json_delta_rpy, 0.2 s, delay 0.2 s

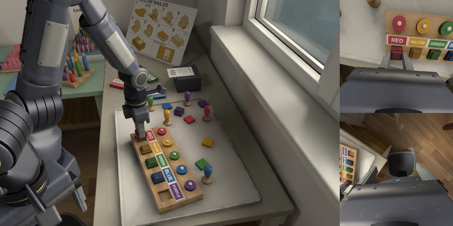R 373 56 251, 0 0 -100, 0 -100 0, 110. L 169 456 72, 0 0 -100, 87 -49 0, 32. Base. Camera 680 20 688, -50 59 -63, 77 64 -2

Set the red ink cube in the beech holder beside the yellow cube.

{"left": {"position": {"x": 0.4, "y": -0.5, "z": -4.9}, "grip": 0.24}}
